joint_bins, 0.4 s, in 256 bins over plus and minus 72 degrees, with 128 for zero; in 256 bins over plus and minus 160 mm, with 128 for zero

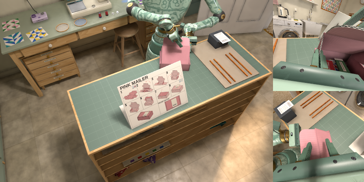R joints 82 -5 -73 65 111 -83 -12, 482 183 206, -8 56 -82, 98 18 3, 47. L joints -1 41 -37 127 -31 -70 98, 450 252 113, 97 15 -17, 15 -99 -2, 2. Torso joints 348. Base. Camera 1644 225 1220, -56 -18 -81, -26 96 -4

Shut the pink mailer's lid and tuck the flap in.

123 129 126 131 123 132 127 84 128 128 128 128 128 128 128 0 128 128 128 128
